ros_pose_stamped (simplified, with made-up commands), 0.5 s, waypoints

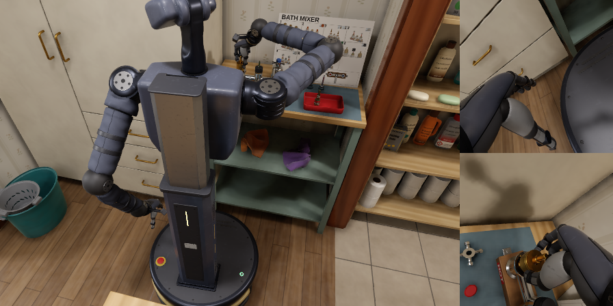R 572 -79 977, -1 -1 -100, 76 65 -1, 21, tips 15 21 124, 15 71 125, 7 45 63, -10 43 56, -22 42 50. L 68 242 408, 0 0 -100, -100 0 0, 96, tips 15 12 123, 21 -106 124, 4 -106 125, -13 -107 122, -28 -104 102. Base. Camera -770 -228 1673, 72 10 -68, 16 -99 1
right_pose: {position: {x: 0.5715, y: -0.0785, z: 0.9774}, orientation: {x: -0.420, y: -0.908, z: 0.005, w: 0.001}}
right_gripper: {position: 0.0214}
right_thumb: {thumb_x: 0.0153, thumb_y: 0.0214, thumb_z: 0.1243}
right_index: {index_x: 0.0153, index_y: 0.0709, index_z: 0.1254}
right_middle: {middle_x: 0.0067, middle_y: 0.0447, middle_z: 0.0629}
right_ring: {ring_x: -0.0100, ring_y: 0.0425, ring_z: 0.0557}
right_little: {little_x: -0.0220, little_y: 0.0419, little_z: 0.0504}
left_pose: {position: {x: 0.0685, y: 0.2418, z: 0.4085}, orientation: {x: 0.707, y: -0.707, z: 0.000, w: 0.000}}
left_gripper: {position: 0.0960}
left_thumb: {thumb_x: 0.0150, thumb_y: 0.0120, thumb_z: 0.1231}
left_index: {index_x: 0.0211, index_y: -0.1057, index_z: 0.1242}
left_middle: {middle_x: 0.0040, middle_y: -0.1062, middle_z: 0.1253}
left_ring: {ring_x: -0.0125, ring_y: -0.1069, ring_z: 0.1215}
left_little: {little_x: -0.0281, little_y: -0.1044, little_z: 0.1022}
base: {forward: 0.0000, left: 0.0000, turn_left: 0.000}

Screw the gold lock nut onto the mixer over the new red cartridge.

right_pose: {position: {x: 0.5719, y: -0.0785, z: 0.9743}, orientation: {x: -0.520, y: -0.854, z: 0.003, w: 0.001}}
right_gripper: {position: 0.0063}
right_thumb: {thumb_x: 0.0165, thumb_y: 0.0402, thumb_z: 0.1198}
right_index: {index_x: 0.0176, index_y: 0.0528, index_z: 0.1207}
right_middle: {middle_x: 0.0065, middle_y: 0.0443, middle_z: 0.0629}
right_ring: {ring_x: -0.0101, ring_y: 0.0427, ring_z: 0.0556}
right_little: {little_x: -0.0214, little_y: 0.0414, little_z: 0.0507}
left_pose: {position: {x: 0.0674, y: 0.2419, z: 0.4083}, orientation: {x: 0.707, y: -0.707, z: 0.000, w: 0.000}}
base: {forward: 0.0006, left: 0.0000, turn_left: 0.000}
